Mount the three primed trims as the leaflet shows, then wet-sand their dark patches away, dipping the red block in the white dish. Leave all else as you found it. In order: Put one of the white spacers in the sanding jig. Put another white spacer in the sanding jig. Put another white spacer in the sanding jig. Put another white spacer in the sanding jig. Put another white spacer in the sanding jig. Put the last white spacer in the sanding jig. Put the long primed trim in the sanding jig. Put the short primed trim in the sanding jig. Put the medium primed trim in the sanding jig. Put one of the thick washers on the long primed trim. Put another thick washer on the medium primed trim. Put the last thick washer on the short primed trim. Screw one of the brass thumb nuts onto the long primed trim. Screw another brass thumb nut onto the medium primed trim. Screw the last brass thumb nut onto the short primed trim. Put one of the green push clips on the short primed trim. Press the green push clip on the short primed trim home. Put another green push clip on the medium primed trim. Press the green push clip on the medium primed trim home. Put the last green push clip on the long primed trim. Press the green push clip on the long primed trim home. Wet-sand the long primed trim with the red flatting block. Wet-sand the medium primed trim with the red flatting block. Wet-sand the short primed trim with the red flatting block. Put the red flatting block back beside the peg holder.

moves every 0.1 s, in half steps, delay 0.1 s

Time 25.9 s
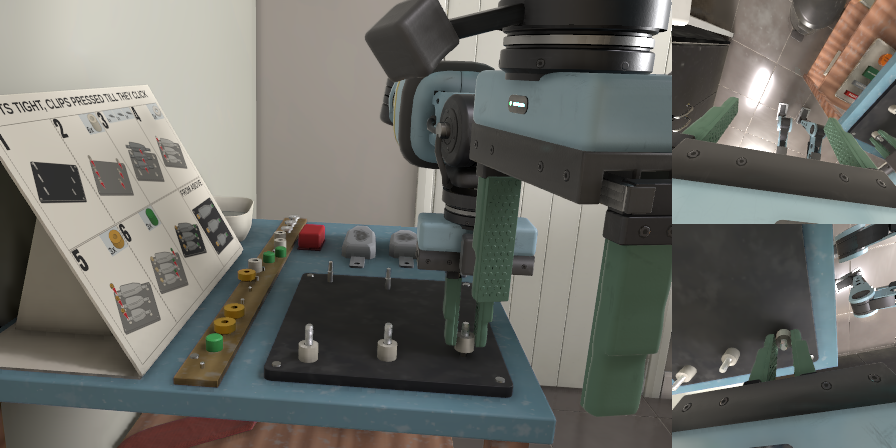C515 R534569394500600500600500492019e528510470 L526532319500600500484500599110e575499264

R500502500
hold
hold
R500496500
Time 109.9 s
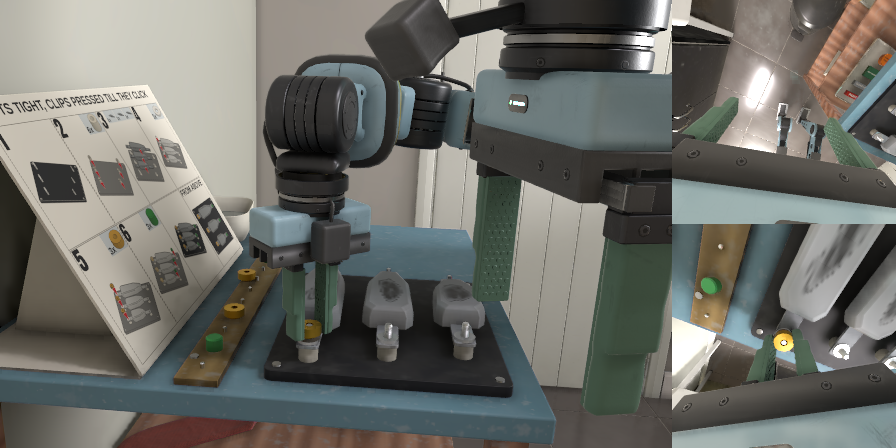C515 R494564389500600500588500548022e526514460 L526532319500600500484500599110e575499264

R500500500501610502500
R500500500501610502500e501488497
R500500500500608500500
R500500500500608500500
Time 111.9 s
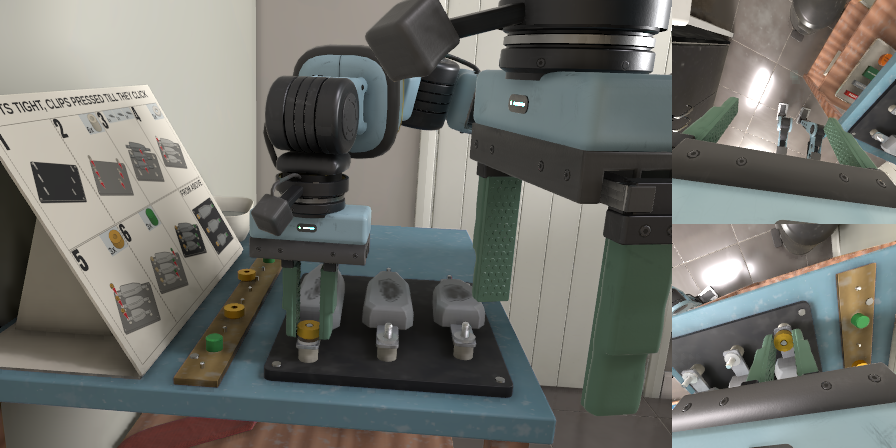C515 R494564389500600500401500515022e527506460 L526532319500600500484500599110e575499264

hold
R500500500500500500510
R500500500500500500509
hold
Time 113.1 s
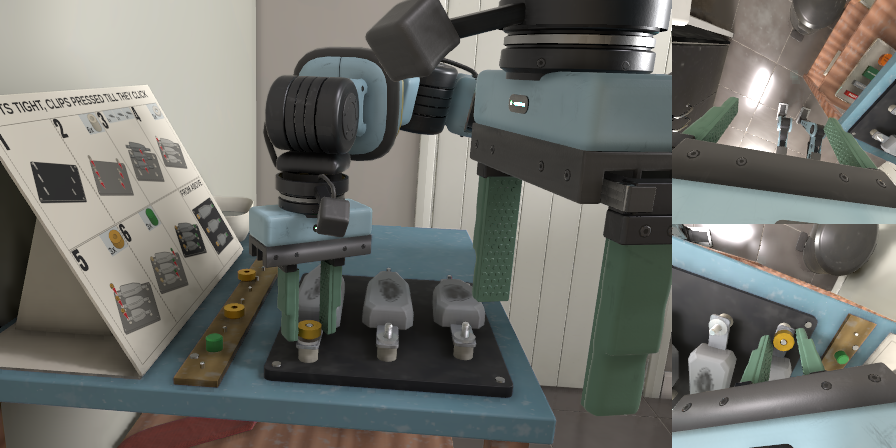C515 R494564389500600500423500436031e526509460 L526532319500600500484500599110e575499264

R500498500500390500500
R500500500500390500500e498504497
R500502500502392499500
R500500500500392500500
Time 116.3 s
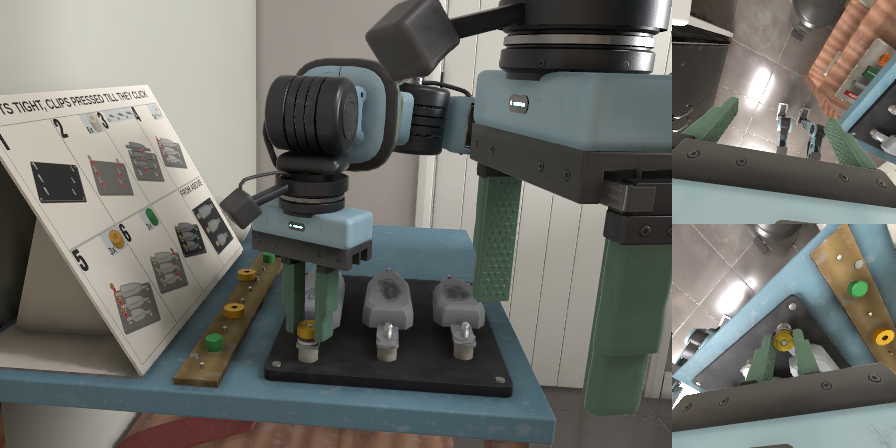C515 R494564390500600500415500553024e525517460 L526532319500600500484500599110e575499264

R500500500500550500500
R500500500500578500500e501492502
R500500500500596500500
R500500500500606500500
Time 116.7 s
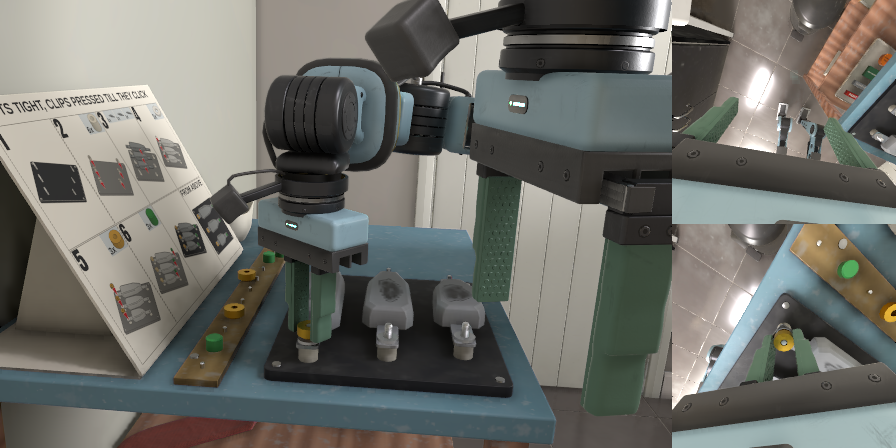C515 R494564389500600500437500578024e525516460 L526532319500600500484500599110e575499264

R500500500501610502500
R500500500501610502500e501494502
R500500500500608500500
R500500500500608500500e501492502
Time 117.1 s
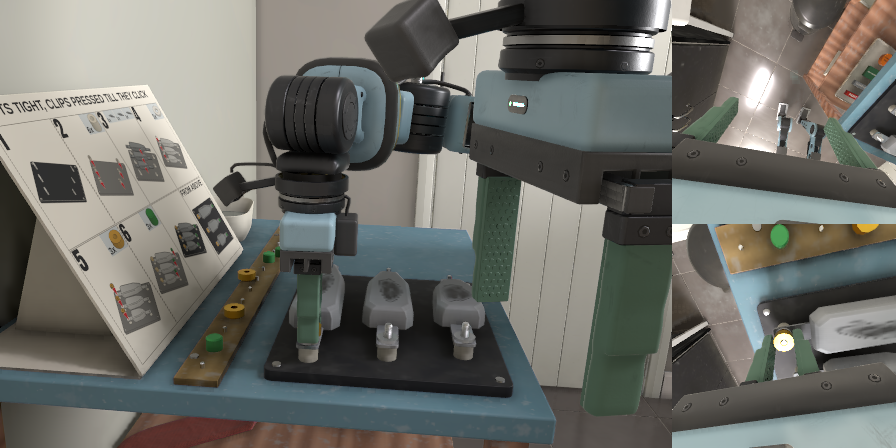C515 R494564389500600500514500599024e525516460 L526532319500600500484500599110e575499264

R500500500500610500500
R500500500500610500500
R500500500500610500500e501492502
R500500500500610500500
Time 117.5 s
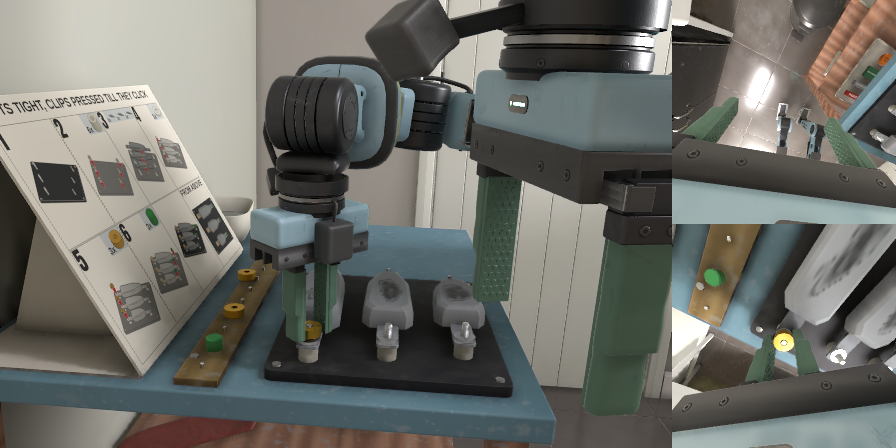C515 R494564389500600499588500548024e526514460 L526532319500600500484500599110e575499264

R500500500500608500500
R500500500500608500500e501490497
R500500500500610500500
R500500500500610500500
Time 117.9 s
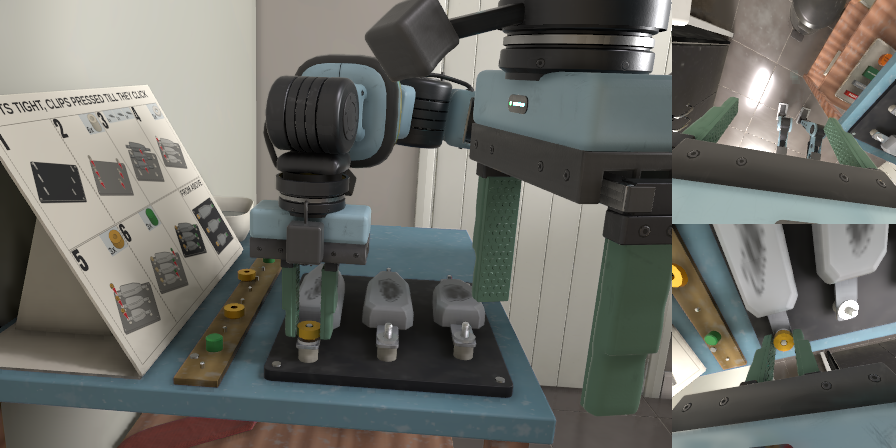C515 R494564389500600499595500468024e526513460 L526532319500600500484500599110e575498264

R500500500500608500500e500494500
R500500500500608500500
R500500500502610499500
R500500500500610500500e502488499
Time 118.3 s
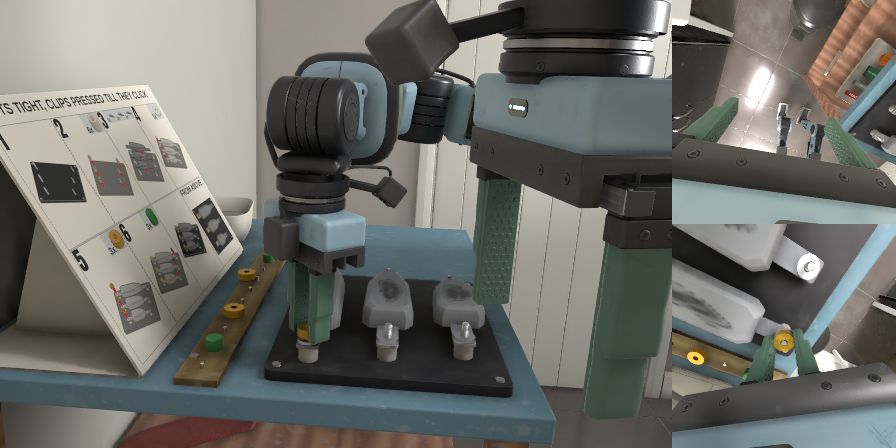C515 R494565389500600499541500409024e526512460 L526532319500600500484500599110e575499264

R500500500501610502500
R500500500501610502500
R500500500500608500500e501490497
R500500500500608500500
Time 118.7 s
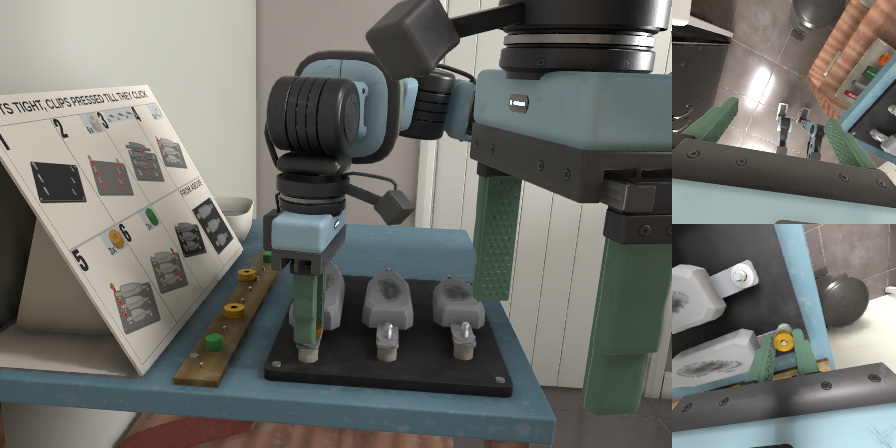C515 R494565389499600500470500405024e526510460 L526532319500600500484500599110e575499264

R500500500500610500500
R500500500500610500500e499490498
R500500500500610500500
R500500500500596500500
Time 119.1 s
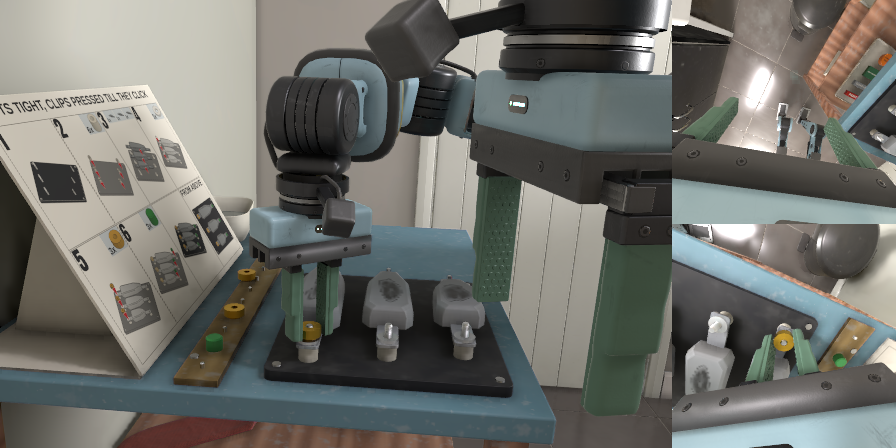C515 R494565389500600500406500467024e526508460 L526532319500600500484500599110e575499264

R500500500500574500500e502492499
R500500500500546500500
R500500500500520500500
hold
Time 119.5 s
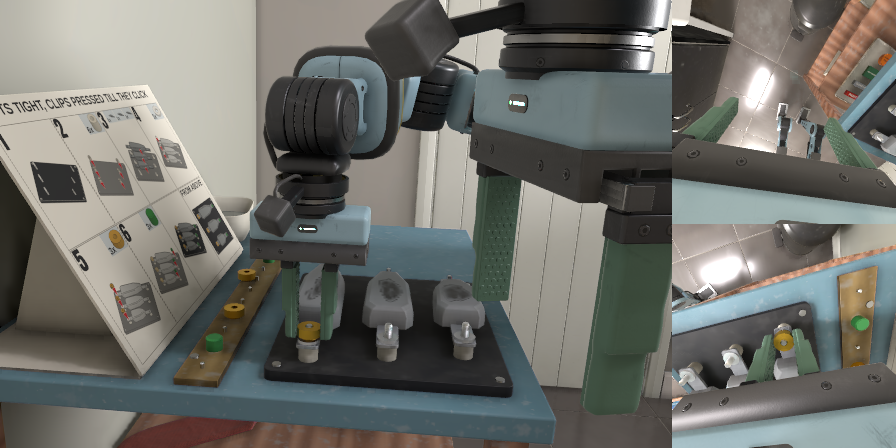C515 R494565389500600500401500513024e527507460 L526532319500600500484500599110e575498264

hold
R500500500500500500510
R500500500500500500507
hold
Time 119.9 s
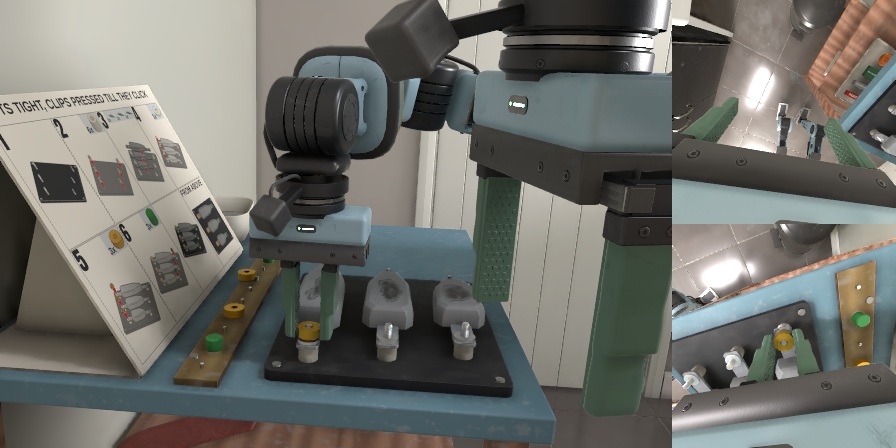C515 R494565389500600500401500515025e527507460 L526532319500600500484500599110e575499264

hold
R500500500500494500500
R500500500500466500500
R500500500500434500500
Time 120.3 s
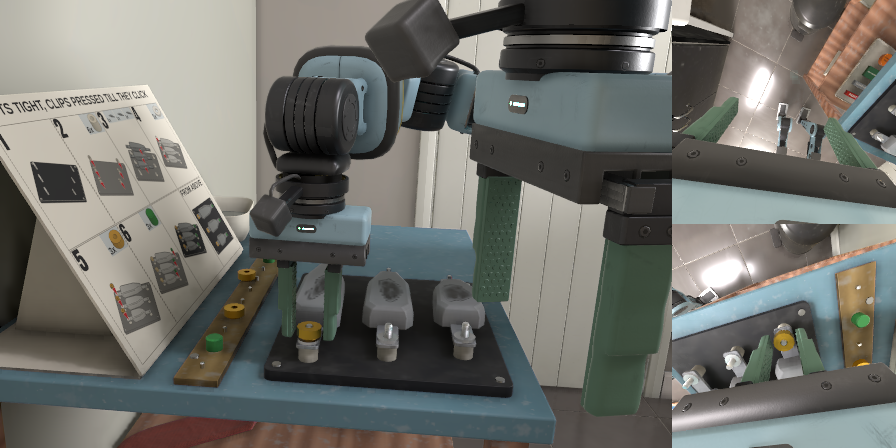C515 R494565389500600500401500513031e527507460 L526532319500600500484500599110e575498264

R500502500500412500500e498506501
R500500500500400500500
R500498500500394500500
R500500500500392500500e499502498
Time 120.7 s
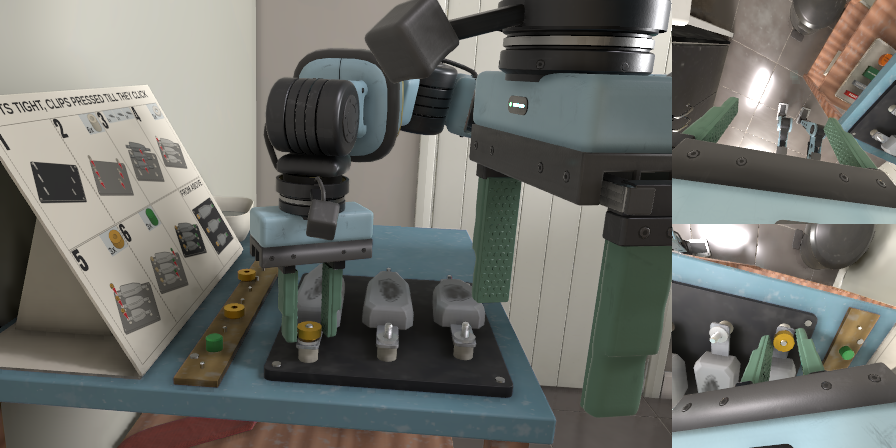C515 R494565389500600500411500454031e526509460 L526532319500600500484500599110e575499264

R500502500502394499500
R500500500500394500500
R500502500500394500500
R498500501500392500500e499506503
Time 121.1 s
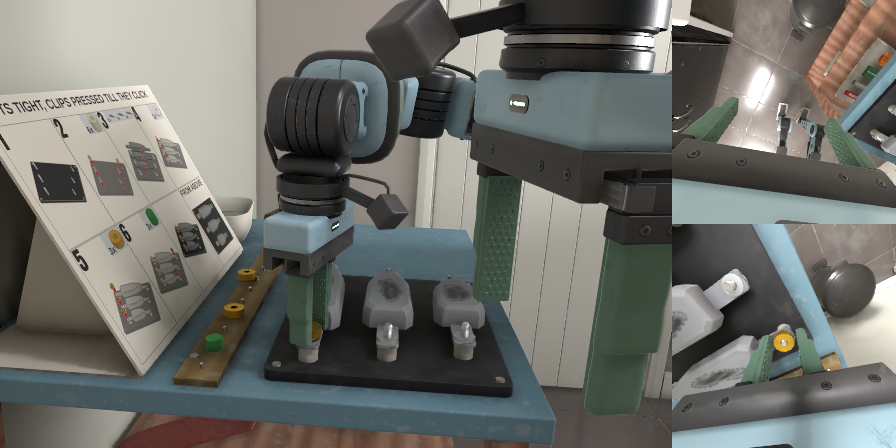C515 R494565389499600500482500402031e526511460 L526532319500600500484500599110e575498264

R500500500502392499500
R500498500502394499500
R500498500500394500500e499502498
R500502500499394498500
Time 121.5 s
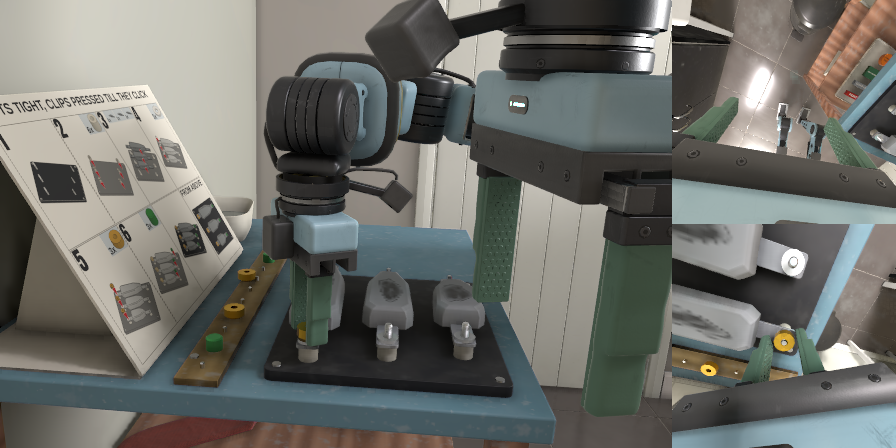C515 R494564389499600500551500414031e526512460 L526532319500600500484500599110e575499264

R500500500499392498500
R500502500500392500500e499502498
R500500500500394500500
R500498500500394500500
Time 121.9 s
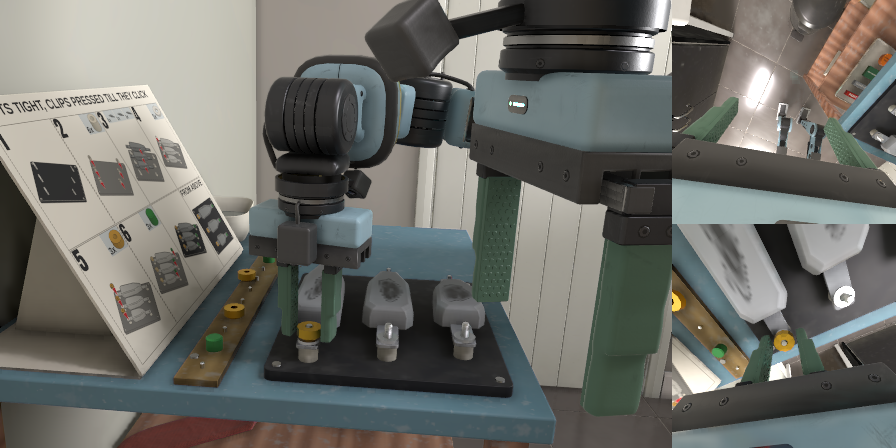C515 R494565390500600500599500488031e526513460 L526533319500600500484500599110e575499264

R500500500500394500500
R500502500500392500500e500502500
R500500500500392500500
R500498500500394500500
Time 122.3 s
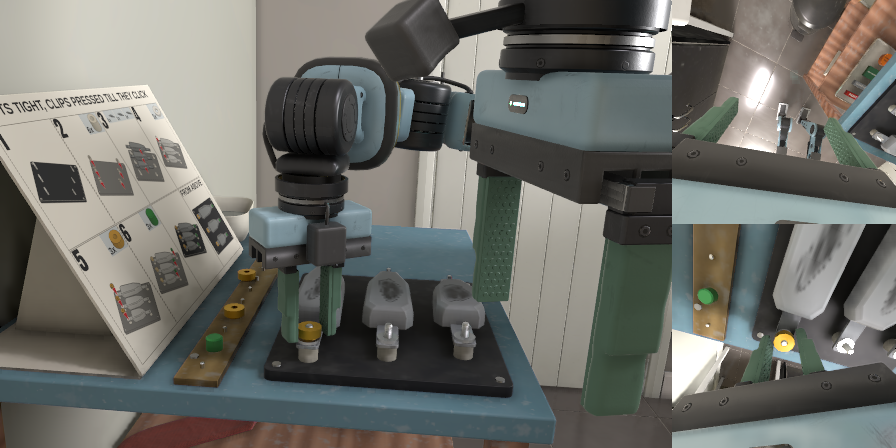C515 R494565390500600500583500555031e525515460 L526532319500600500484500599110e575499264

R500500500500394500500e499506498
R500500500500394500500
R500500500500392500500e500500500
R500502500500392500500
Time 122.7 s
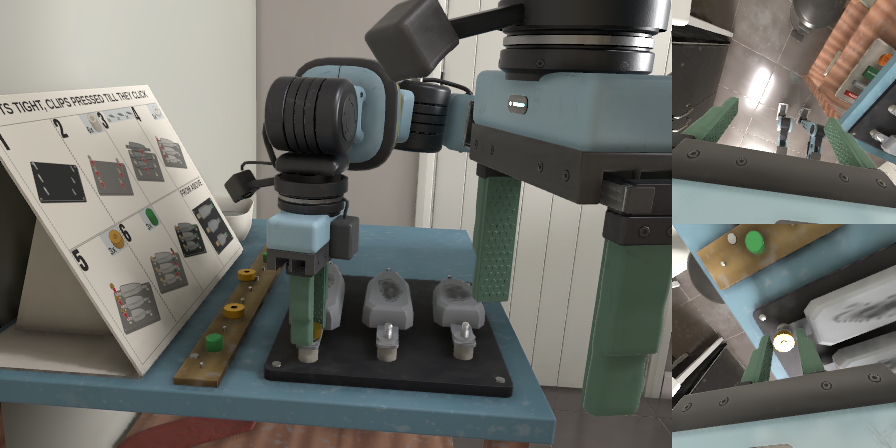C515 R494565390500600500518500598031e525516460 L526532319500600500484500599110e575499264

R500500500500394500500
R500500500500398500500e500502500
R500500500500416500500
R500500500500440500500
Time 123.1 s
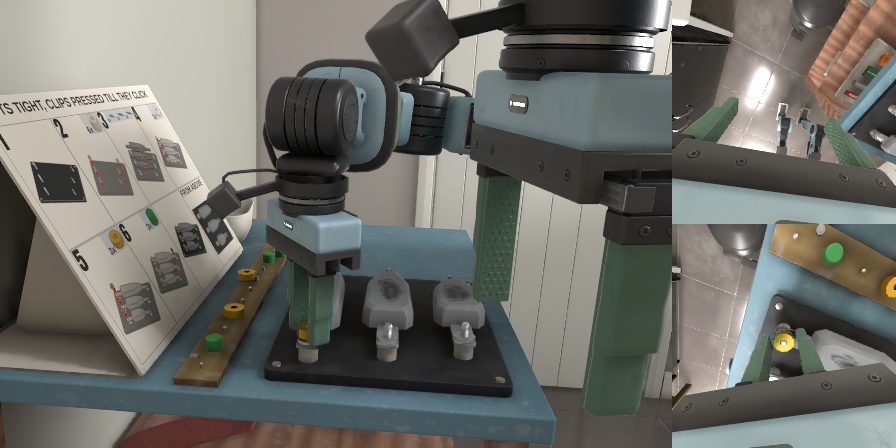C515 R494565390500600500436500576031e525516460 L526532319500600500484500599110e575499264

R500502500500468500500
R500500500
R500498500500498500500
R500498500500500500469
